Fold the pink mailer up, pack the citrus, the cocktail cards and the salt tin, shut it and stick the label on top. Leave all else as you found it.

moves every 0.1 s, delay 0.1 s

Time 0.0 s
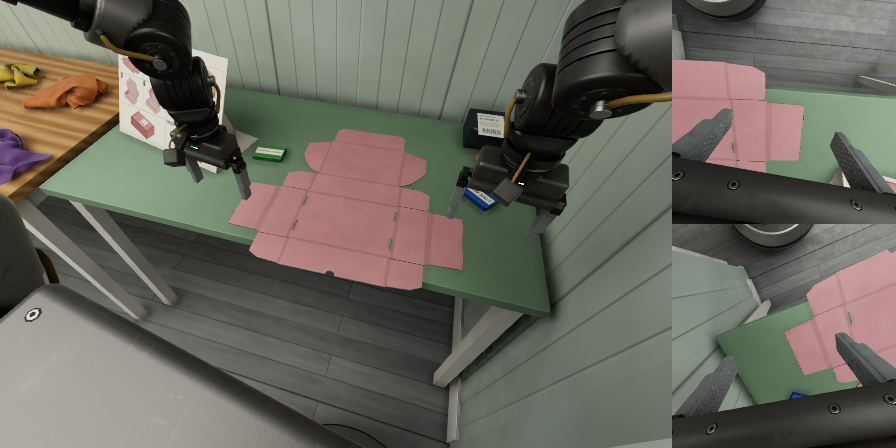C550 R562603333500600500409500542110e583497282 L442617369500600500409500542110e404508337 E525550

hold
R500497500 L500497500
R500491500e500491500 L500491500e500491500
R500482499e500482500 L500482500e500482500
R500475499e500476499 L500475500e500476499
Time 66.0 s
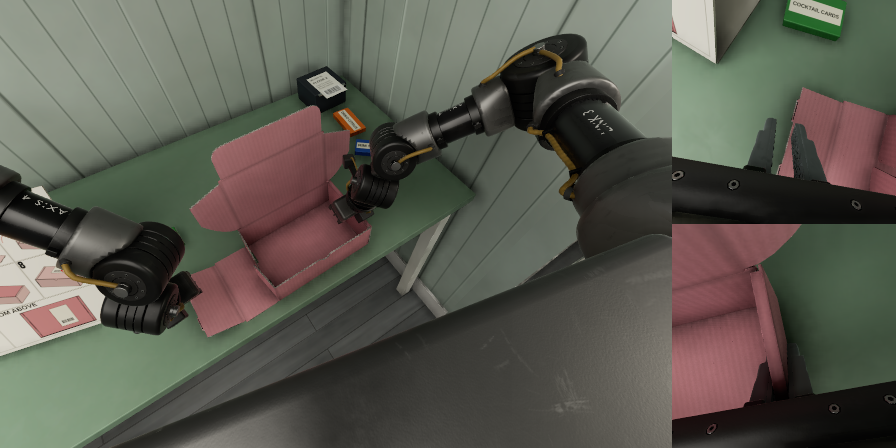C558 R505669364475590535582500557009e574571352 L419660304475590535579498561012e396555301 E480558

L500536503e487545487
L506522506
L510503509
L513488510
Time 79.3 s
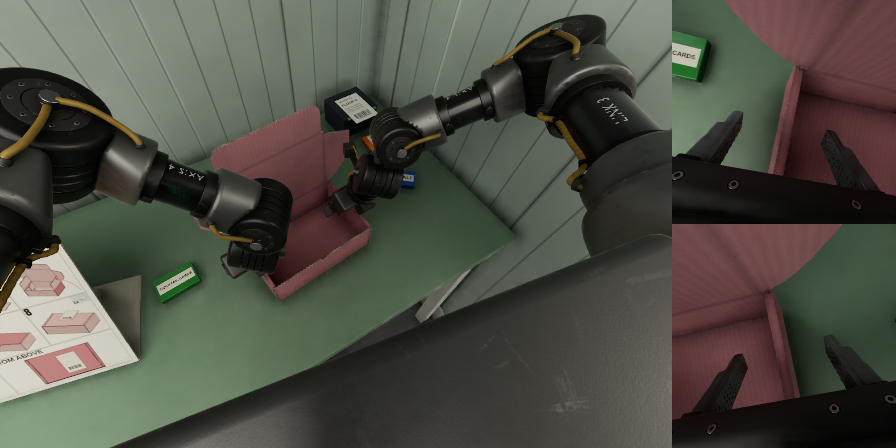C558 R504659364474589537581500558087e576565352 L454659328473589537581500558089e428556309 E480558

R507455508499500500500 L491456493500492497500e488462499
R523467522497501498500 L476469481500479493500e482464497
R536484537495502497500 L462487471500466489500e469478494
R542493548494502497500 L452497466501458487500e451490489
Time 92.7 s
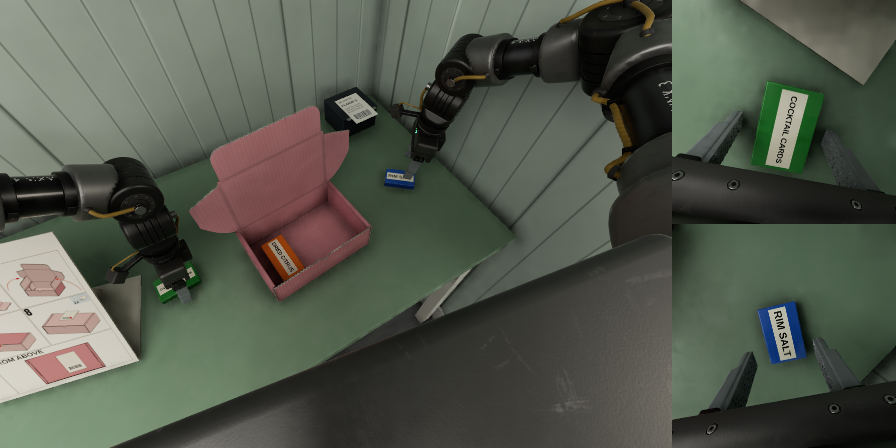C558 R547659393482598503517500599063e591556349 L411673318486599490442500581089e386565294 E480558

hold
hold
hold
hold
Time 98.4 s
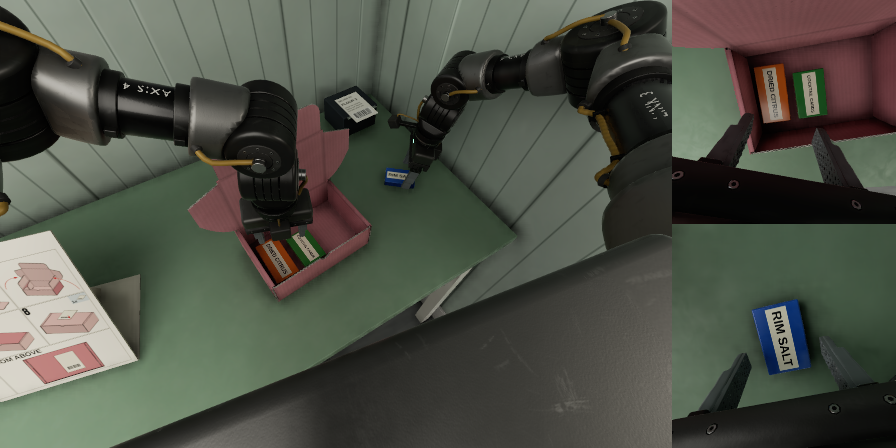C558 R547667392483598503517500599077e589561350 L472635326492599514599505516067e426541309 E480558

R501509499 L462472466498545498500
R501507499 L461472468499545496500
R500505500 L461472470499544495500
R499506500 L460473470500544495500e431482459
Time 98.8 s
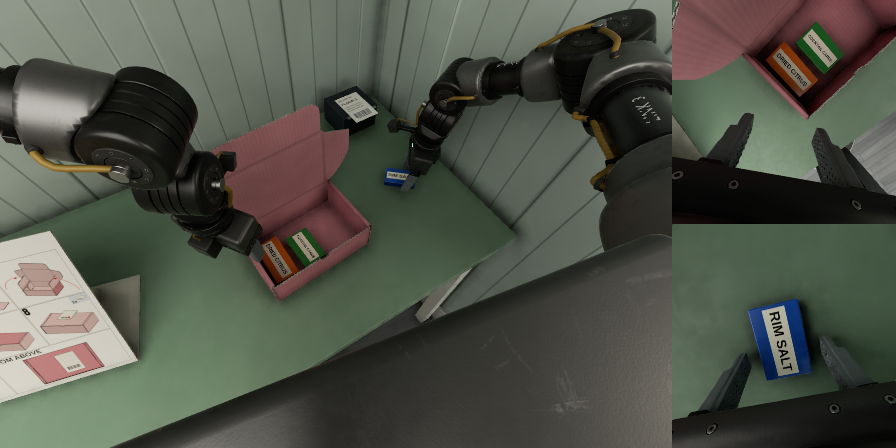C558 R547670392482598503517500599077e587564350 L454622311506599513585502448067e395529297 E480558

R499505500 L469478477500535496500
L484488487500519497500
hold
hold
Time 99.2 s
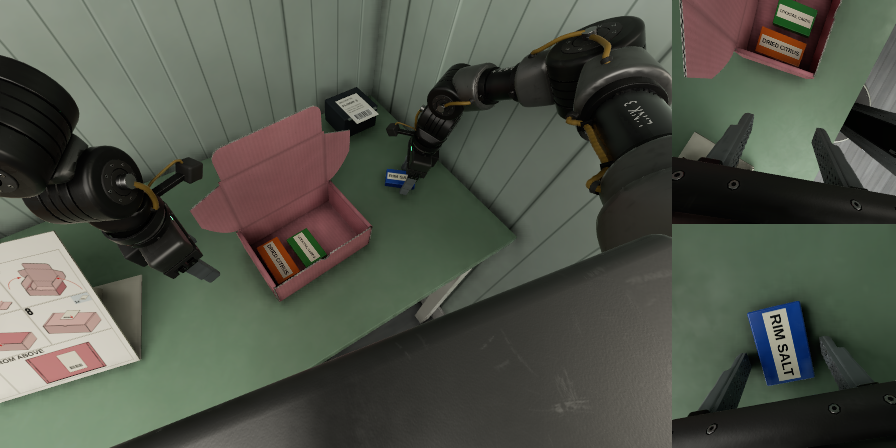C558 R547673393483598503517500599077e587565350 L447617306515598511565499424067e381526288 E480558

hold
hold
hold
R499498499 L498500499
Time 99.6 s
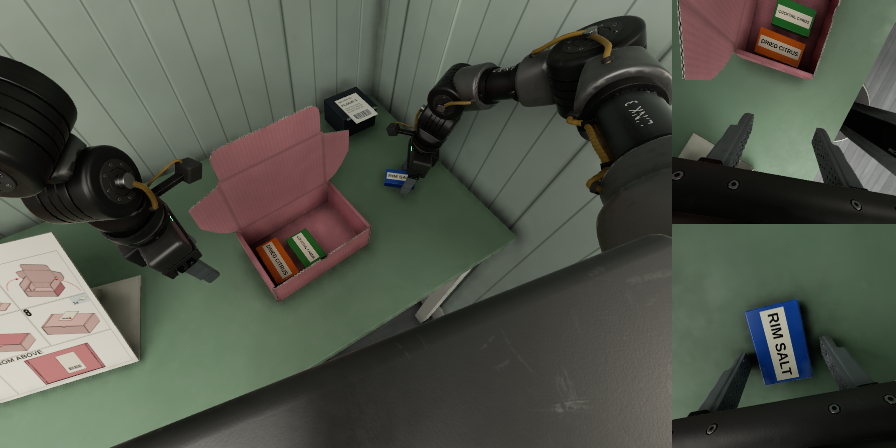C558 R547673393482598503517500599077e587565350 L447617306515598510565499424067e381526288 E480558

R500498499 L498500499
hold
hold
L500500500
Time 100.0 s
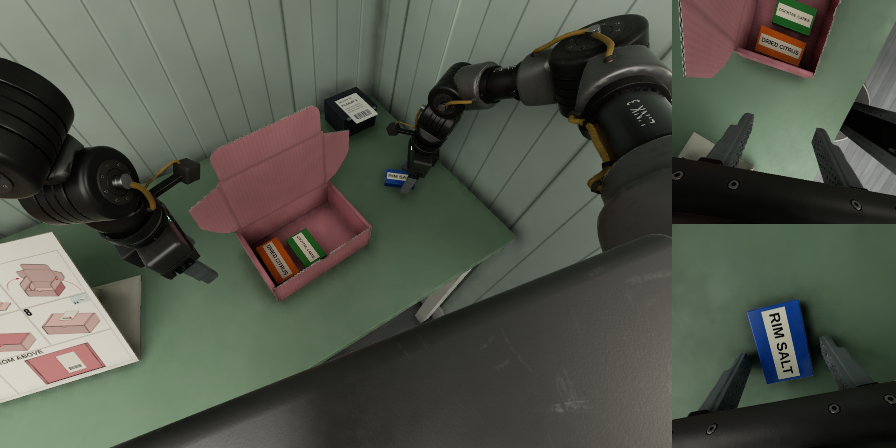C558 R547672392482598503517500599077e587565350 L446617305515598510565498424067e380527287 E480558

hold
R499500500500500499470
hold
R500500500500500500500
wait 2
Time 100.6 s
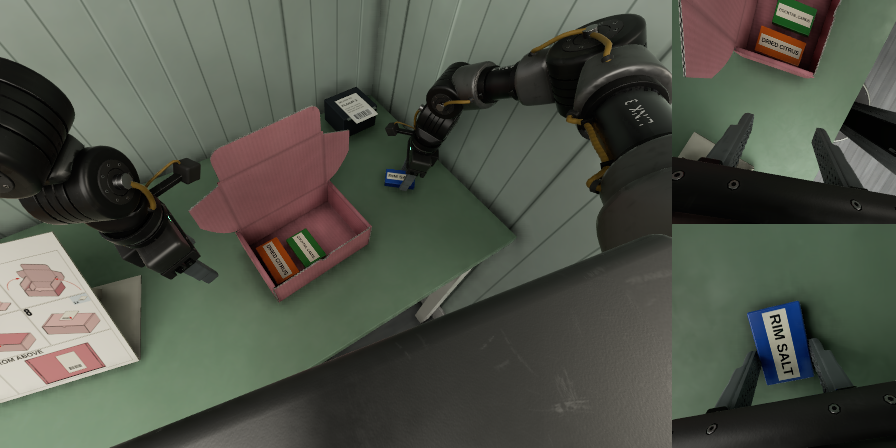C558 R547672392483598503517500599052e587565350 L446617305515598510565498424067e380527287 E480558

hold
R499496499500500500494
R494479494
R488459489
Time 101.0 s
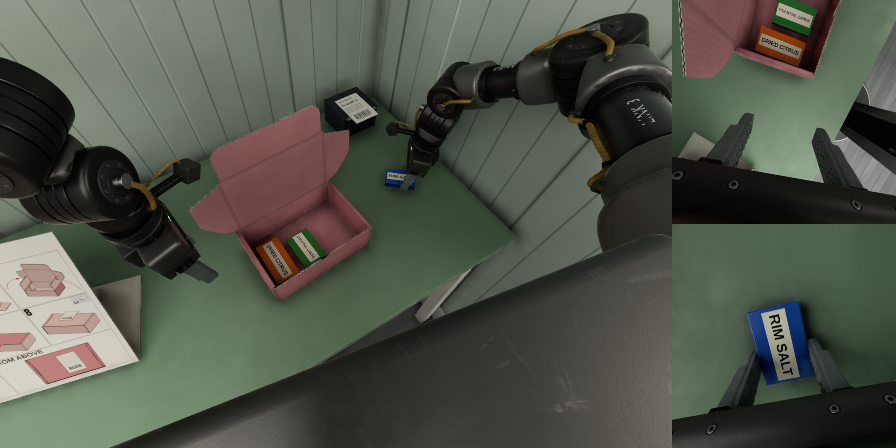C558 R546671392483599503517500599051e587564350 L446617305515598510565498424067e380527287 E480558

R480447482500501500500
R474447475499503500500
R467461469498509499500
R463479465498516500500e490489503 Le501500500
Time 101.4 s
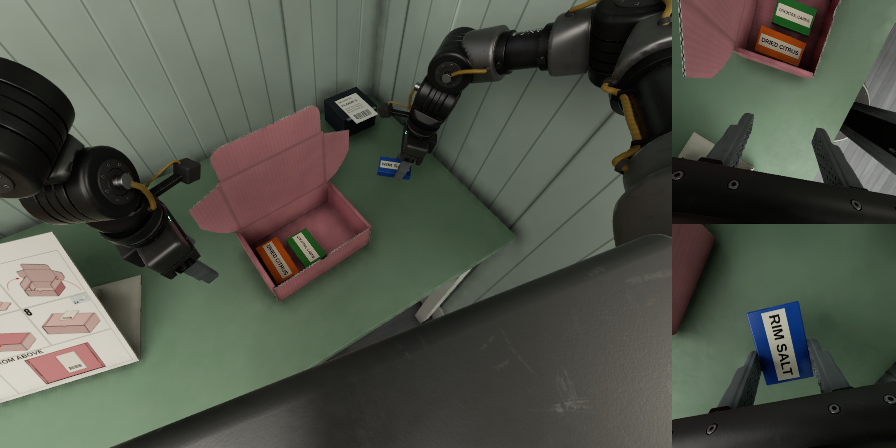C558 R536650382483599504523500597051e592551349 L446617305515598510565499424067e380527288 E480558

R457491459499523501500
R452494453501528502500
R450495451501529502500
R448495452501529501500
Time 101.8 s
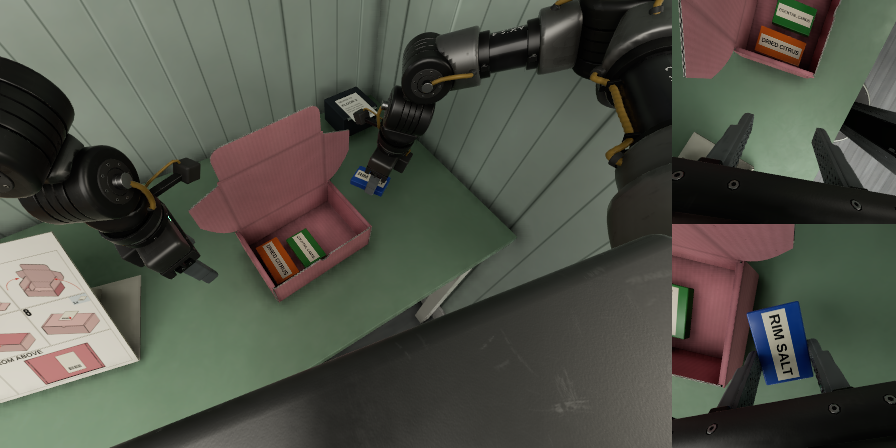C558 R517647364484598511556500583051e582551352 L446617305514598510565498424067e380526287 E480558

R445497457500529499500e433501511 Le500501500
R446497463499527499500e425498506
R464498477498517499500
R486499491
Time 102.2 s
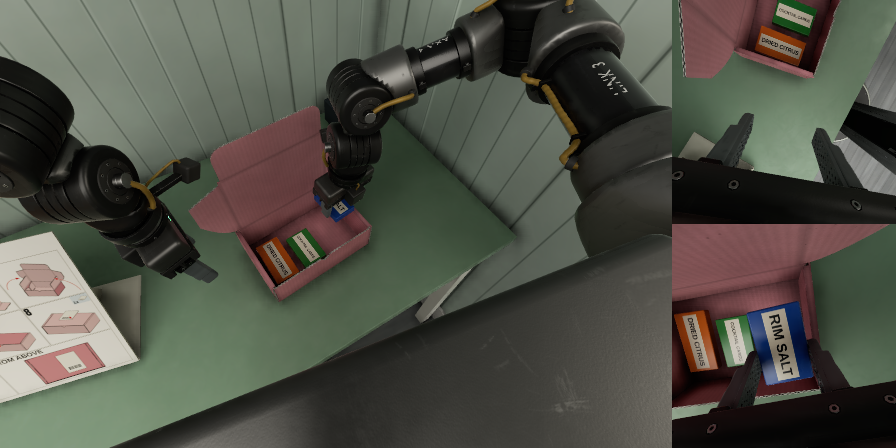C558 R498645349490598515581500559051e558551355 L446617305515598510565498424067e381527287 E480558

L502500500500500501500
hold
hold
hold
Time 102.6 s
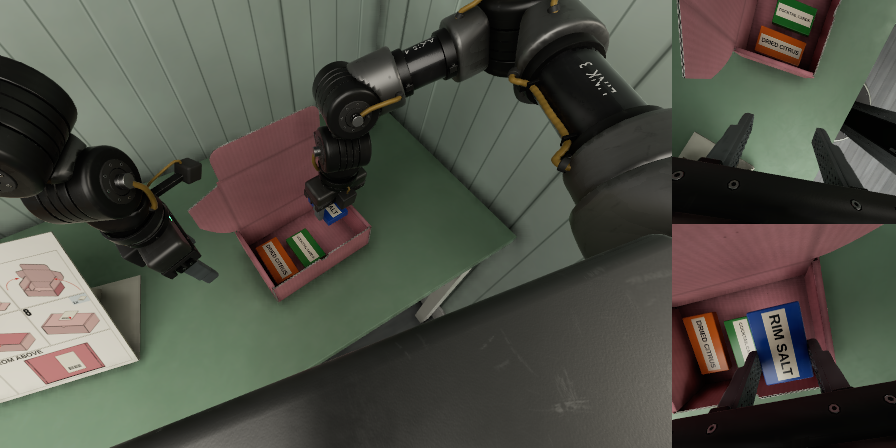C558 R497646349490598514581500558051e556552355 L446617305514599510565499424067e380527288 E480558

L498500499
R499500500
hold
hold
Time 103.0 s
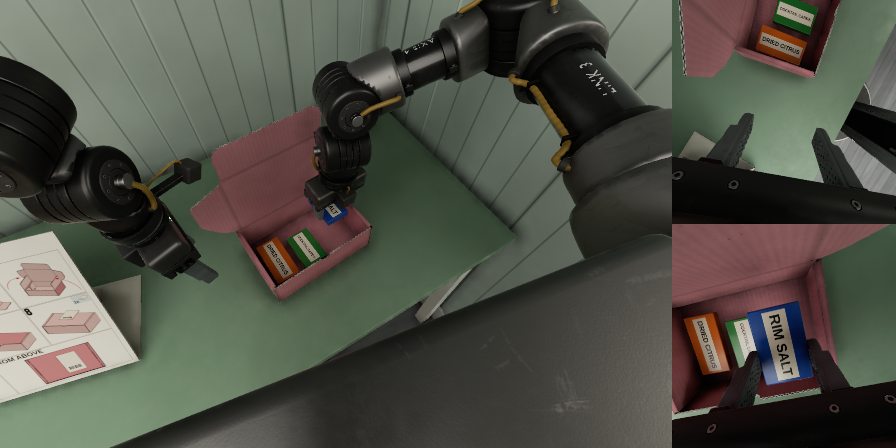C558 R497646349490599514581500558051e557552355 L446617305514598510565499424067e381527288 E480558

hold
hold
R500522500
R502543501
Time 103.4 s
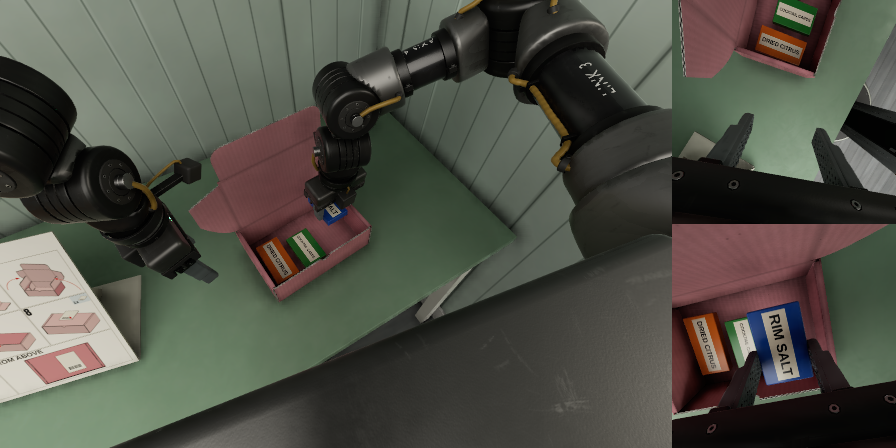C558 R497646350490598514581500558051e557552355 L446617305514598510565499424067e381527288 E480558

R503554500
R502549501
R500539500
R500526499501501500500
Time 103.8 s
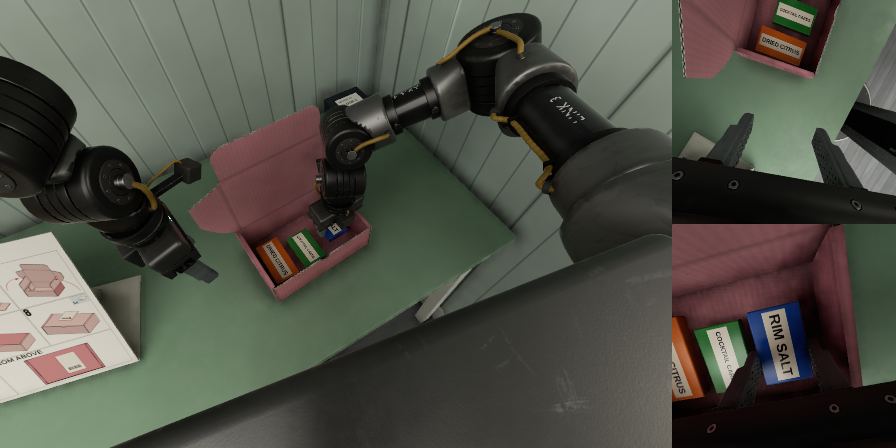C558 R497668350490599514581500558051e556569353 L446617305514598510565499424067e381526287 E480558

R500513499
hold
hold
hold
R500501500500500500510 L500500500500500500494
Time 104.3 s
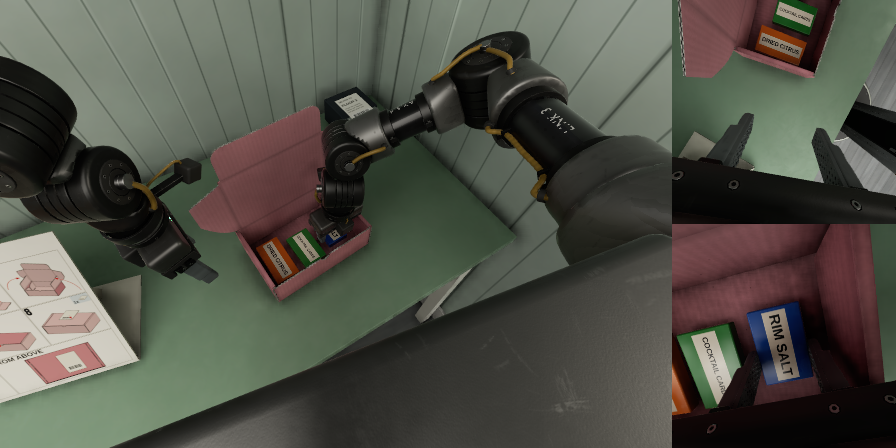C558 R497671350490598514582500558051e555571353 L446617305514598510565499424067e381527288 E480558

R500501500500500500509
hold
hold
hold
hold
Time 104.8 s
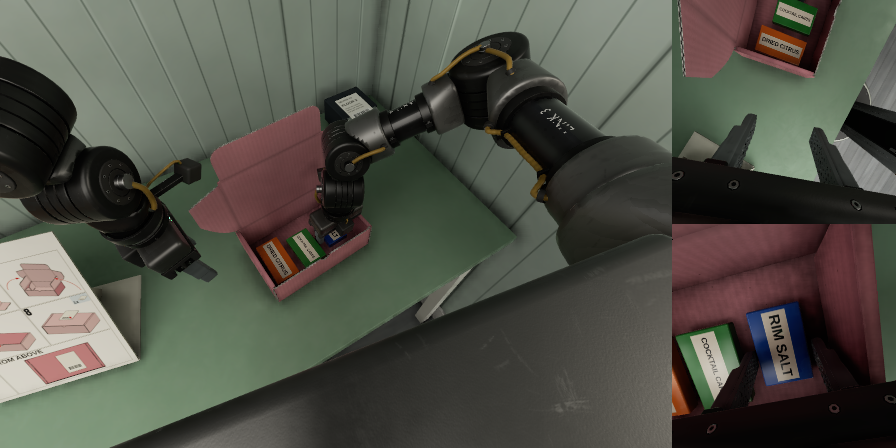C558 R497672350490598514582500558060e555571353 L446617305514598510565499424061e381526288 E480558

R500487499
R500465499e503474505
R500448500500499500500e503461506
R501443501e504457505
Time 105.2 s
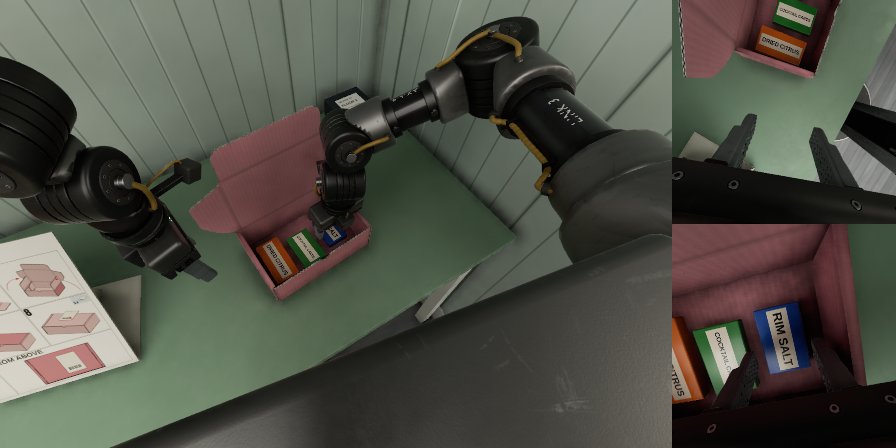C558 R497660349490598514581500558060e556563354 L446617305514598510565499424061e381527287 E480558

R506447503500492500500e513458503 L500499500
R514453508500480500500e526463501 L500498501
R522460512499469500500 L500497502
R527465515499462500500 L500497503
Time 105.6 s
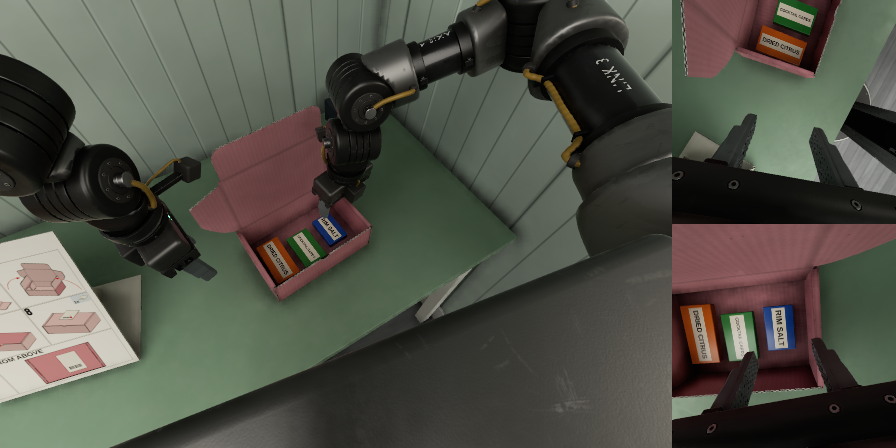C558 R502640352487598511564500577060e567548355 L446617306514598510565499424061e381526288 E480558

R529468517499458500500 L500497503
R530468517499456500500 L499496503
R530468517499455499500 L499496502
R530467517500455500500e526475489 L499497503
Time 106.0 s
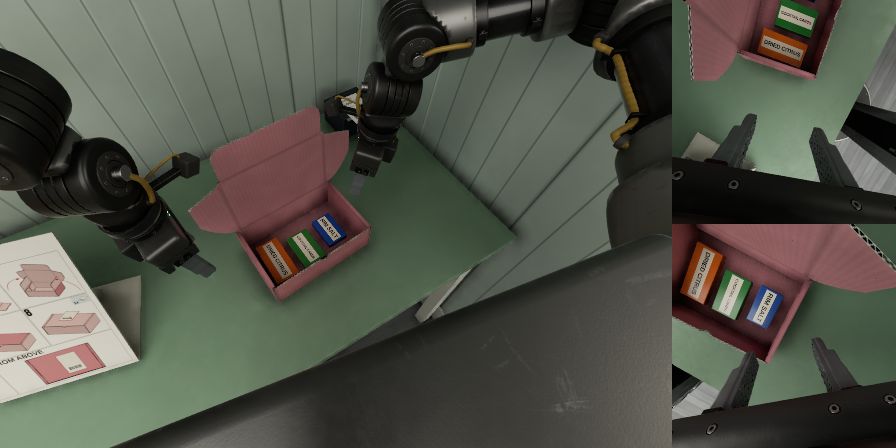C558 R513629358483598502517501599060e580541352 L446616307514598510565499424061e380526287 E480558

R526469519500457500500e518474490 L497497506
R520472523499460501500 L493496512501501499500
R506478528499469502500 L487496521502502498500
R490484535499478503500 L480496532503504497500
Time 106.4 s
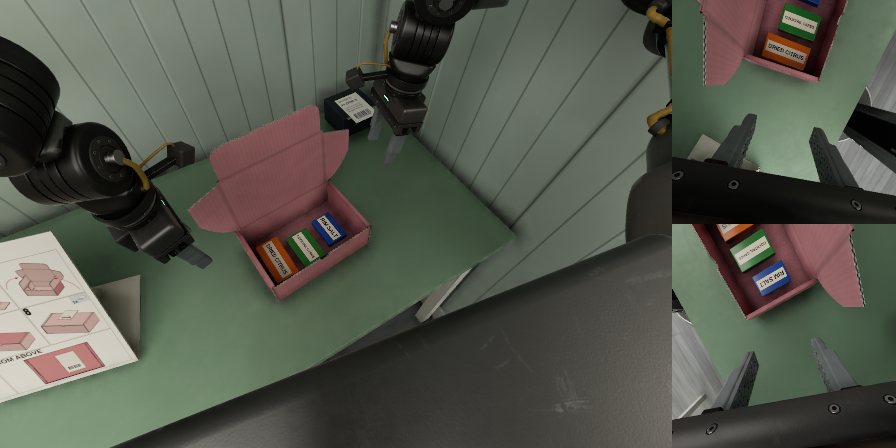C558 R522615369483598491456501590060e586529348 L443613312515598512564499423061e377525285 E480558

R475490541499486504500 L473496540503505497500e486504489
R466494546498491505500 L468496547504505497500e488503490
R470496538499495504500 L474496540504504497500
R484499520500498502500 L486498522
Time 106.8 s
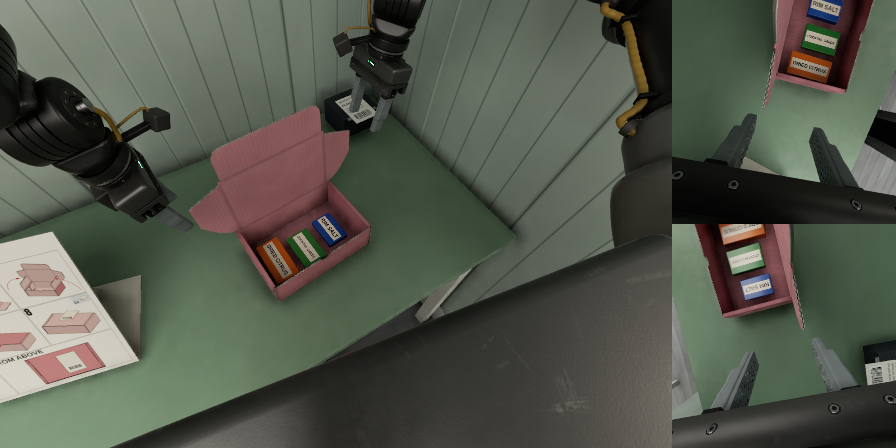C558 R511612385479597485443500582060e569529351 L432612329520597515558500419061e373527281 E480558

hold
hold
hold
hold
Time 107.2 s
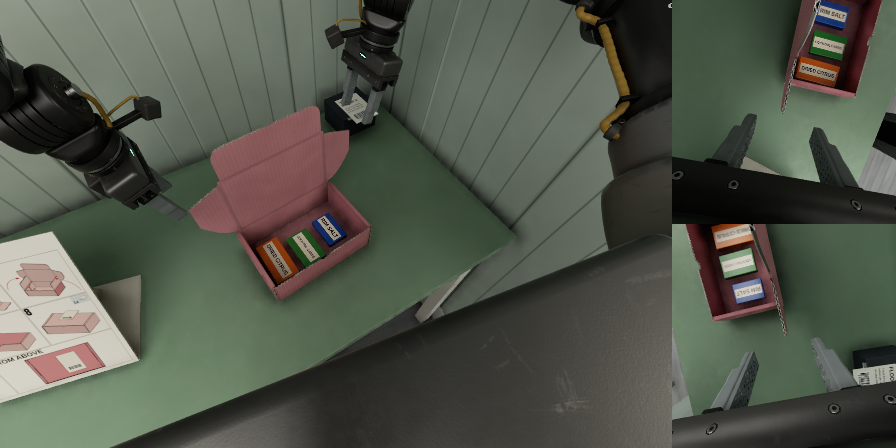C558 R510612387478597486442499582060e566529352 L431612331521597515558501419061e372528281 E480558

hold
L499501501
R501500500 L500500501
hold
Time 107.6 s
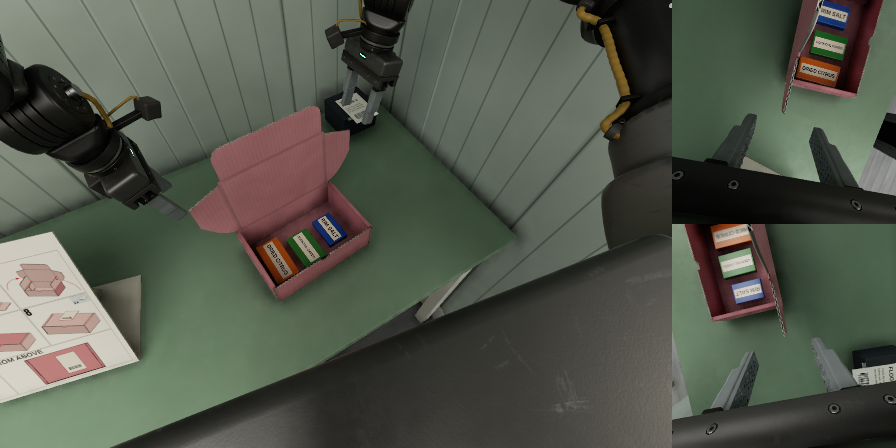C558 R510612387479597486442499582060e567529352 L431612331521597515558500419061e373528281 E480558

hold
hold
hold
R490514494500500500496 L507514504500500500496
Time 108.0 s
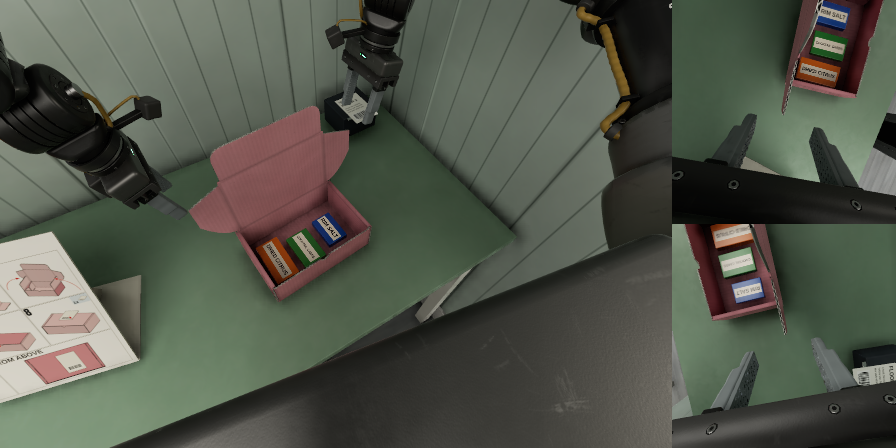C558 R510612387478597486442499582060e567529352 L431612331521597515558501419061e373528281 E480558

R483527489 L513527507
R484536490 L513535508
R491533496 L507533507
R496522498 L504522503
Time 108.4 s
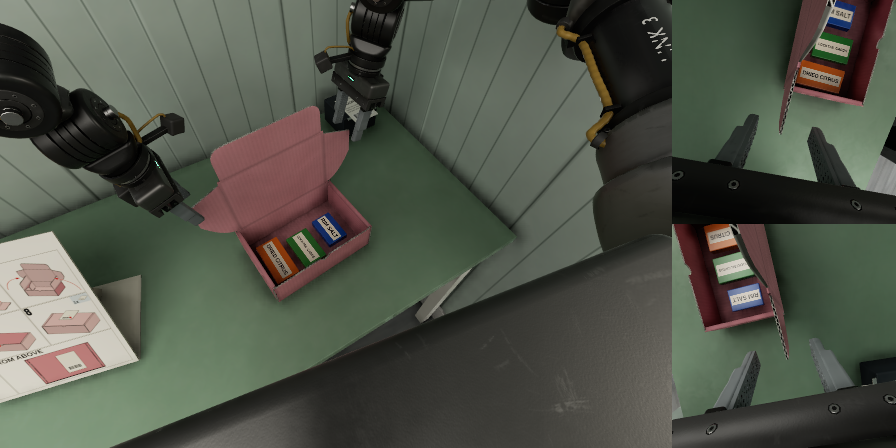C558 R505624383479597485442500582056e564537353 L435624333521597515558500419057e376536286 E480558

R499507499500500500500
hold
hold
hold
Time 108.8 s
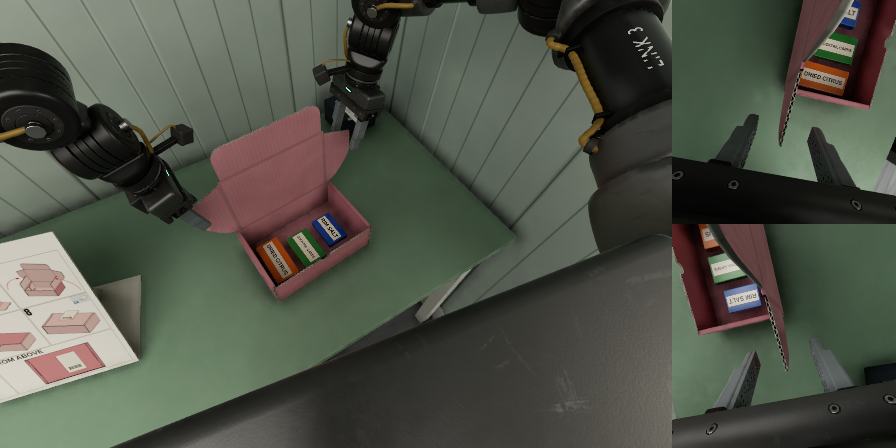C558 R504626383479597485442500582056e564538354 L436626334521597515558501419057e376538288 E480558

hold
hold
R502499499
R502499499 L501499499
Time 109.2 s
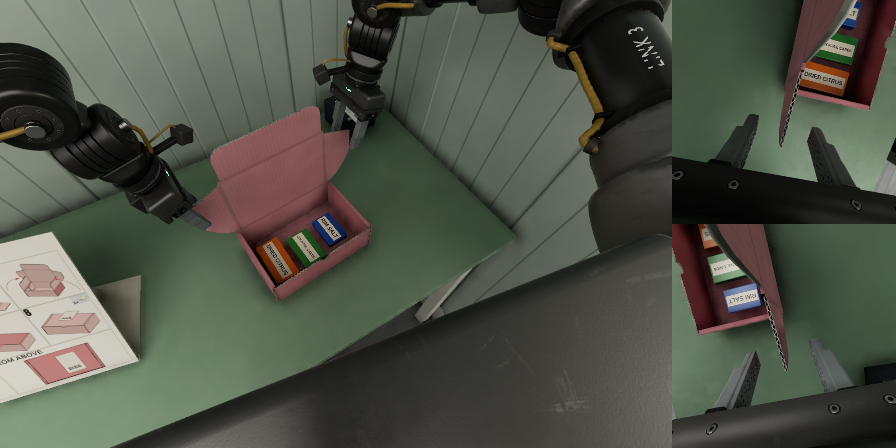C558 R505626383479597485442500582056e564538354 L436626334521597515558501419057e377538287 E480558

hold
hold
hold
R500500500500499500460 L500500500500500500460
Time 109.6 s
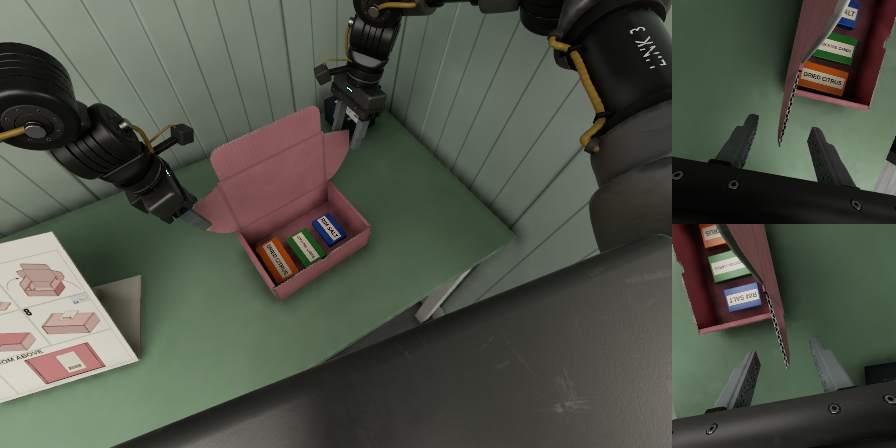C558 R505626383479597485442500582056e564538354 L436626334521597515558501419057e377538287 E480558

R500500500500499500460 L500499500500500500460
R500500500500500500460 L500499500500500500460
R500500500500500500461 L500500500500500500461
hold
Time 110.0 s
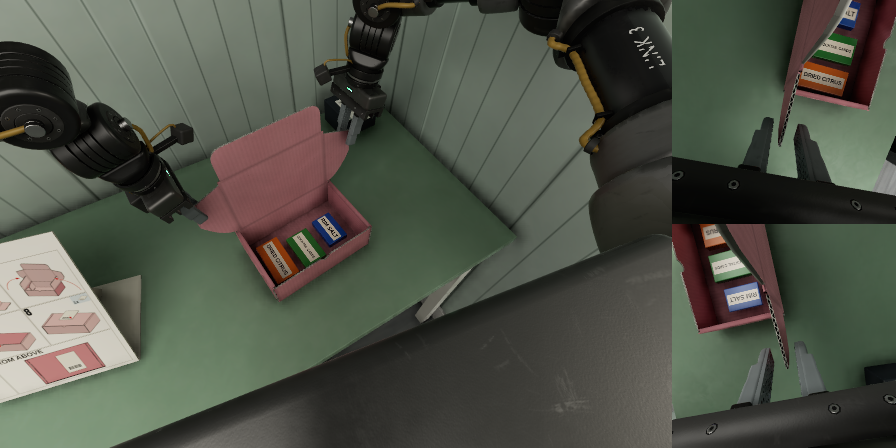C558 R505626383479597485442500581017e564538354 L436626334521597515558501419018e377538287 E480558

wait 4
L500500499
R500499499
L500500498
R500499499
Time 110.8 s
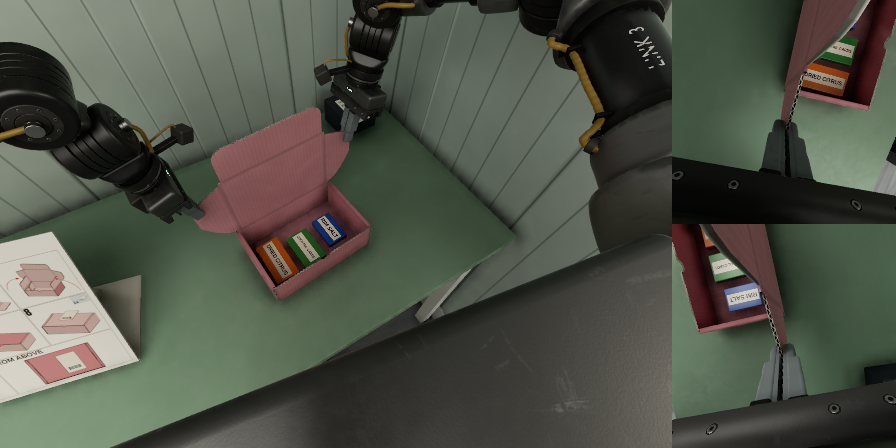C558 R505626383479597485442500581002e564538354 L436626334521597516558501419002e376538287 E480558

hold
hold
R502499493500515500500 L501500498499489500500
R504499486500529500500 L502500497500477500500
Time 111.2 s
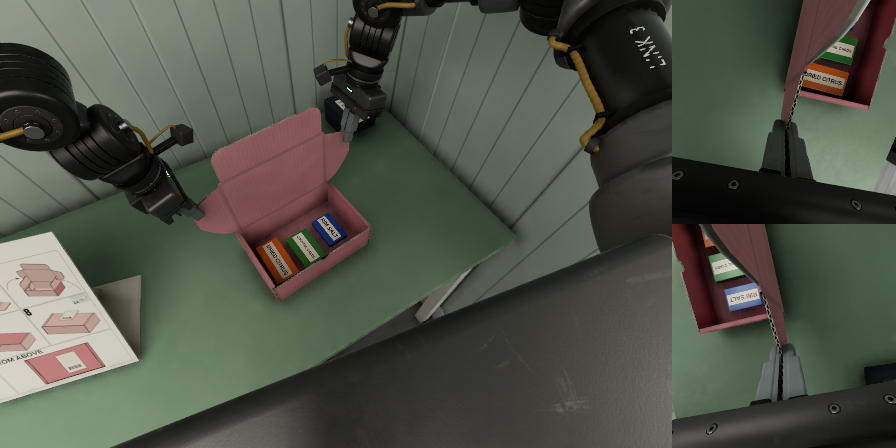C558 R505626382478597487448500585002e567538354 L436626333520597516562500422002e377538287 E480558

R504500481501536501500 L503500497501472500500
R503500480501537502500 L505500498501472500500e508498506
R500501479501537502500 L506501499502472500500
R497501479501536503500 L506501499502472501500
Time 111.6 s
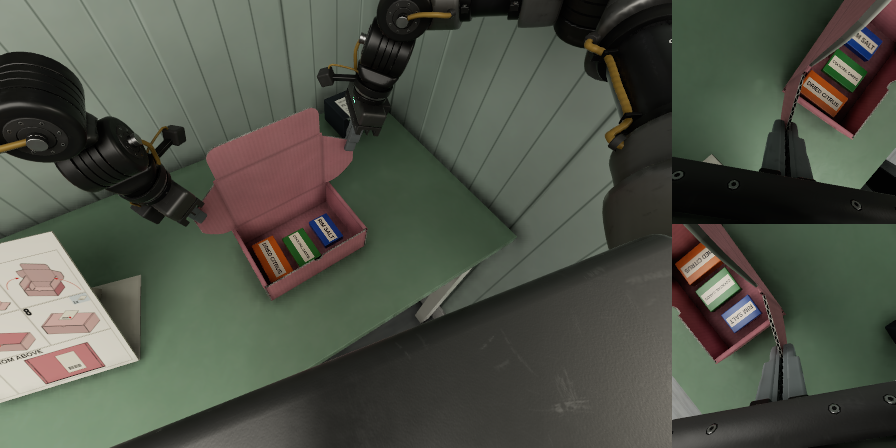C558 R506626375473596501497498600002e580542352 L437626332512596525587502451002e378537289 E480558

R496501478502535503500e511503498 L507502500503472501500
R494502477503536504500 L508503500505472500500
R493503477504536505500 L509504499506473500500
R492504476505535506500 L510504499507473501500e531498519
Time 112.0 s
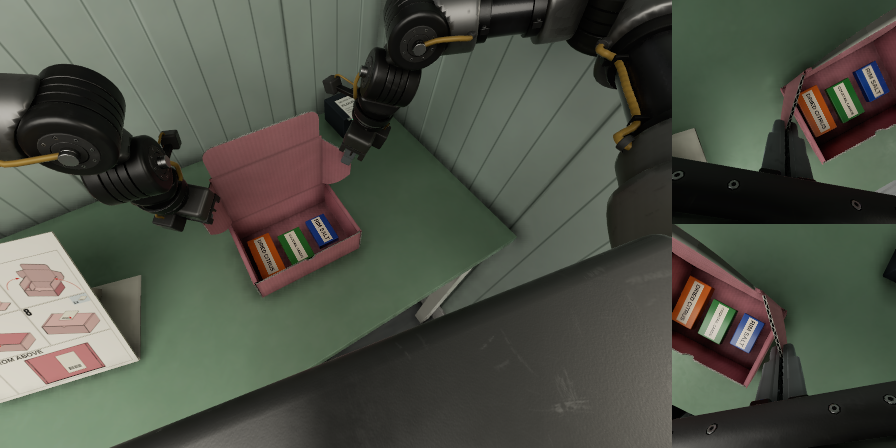C558 R505627366474594520547495588002e581544352 L440627332499594533599504489002e387538295 E480558

R490506477505534508500 L511506499509474501500e541491521
R489508477506534509500 L512509498511474500500e552484522
R489511476506532509500e445494506 L512511496511474499500e559487521
R490514476506530509500e430487503 L512514494511476498500e562491518
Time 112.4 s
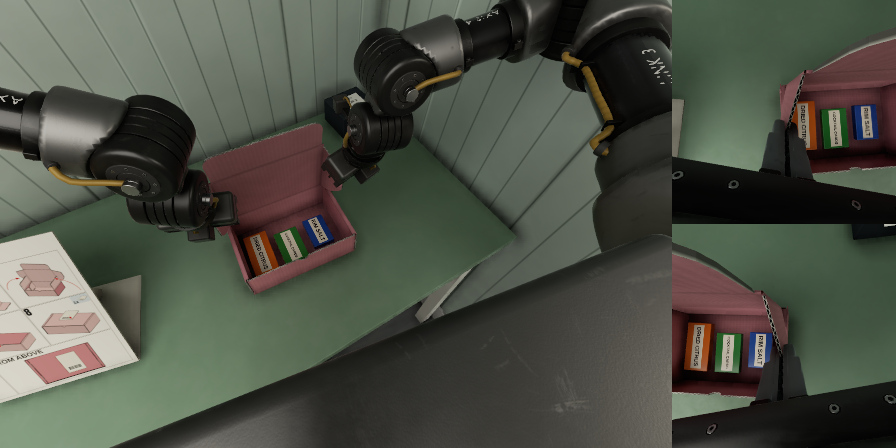C558 R500630356477588541584497555002e566545354 L445630331484589544596504527002e407533303 E480558

R494519478504521507500e438492499 L510521490509482497500e552504514
R499526479500511504500e457503497 L509527486504490497500e534517510
R503530483497504501500e477514499 L507532486500496496500e517527507
R503531487496500500500e493520501 L505533489
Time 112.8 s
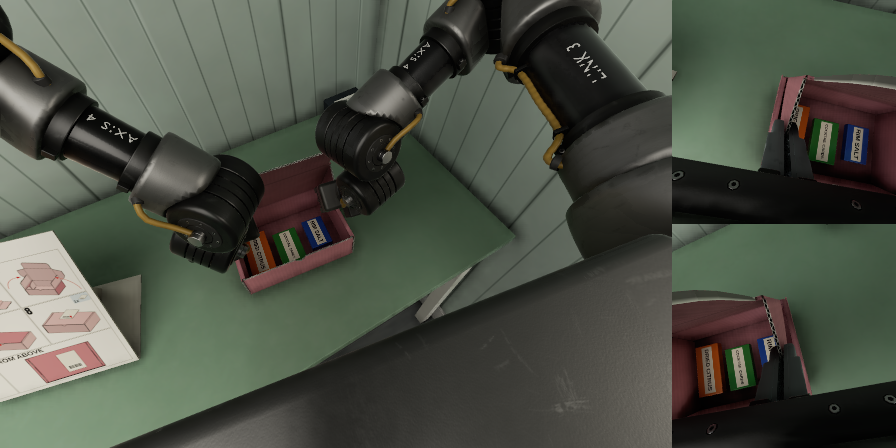C558 R500637349477583551593503536003e545545355 L449637327477583552590498543003e426537309 E480558

R503531490e504526501 L502533491
R503532491e510527501 L502533492
R502523495 L501524495497501496500
R501513498 L500514497
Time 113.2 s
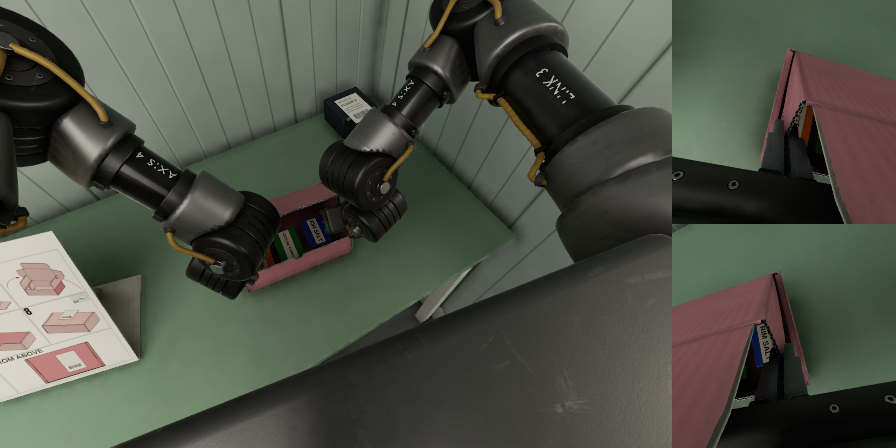C558 R501647345476583551593505536003e544554354 L450647323479583552590496543003e429546310 E480558

L499506499
hold
hold
L499501501500500500500
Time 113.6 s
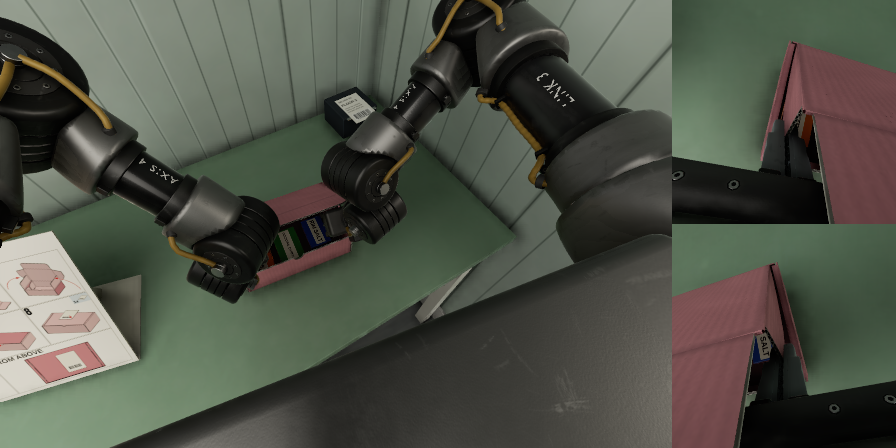C558 R501648345477584549593504537002e545554354 L450648323479583551590496543002e429546310 E480558

hold
hold
hold
hold
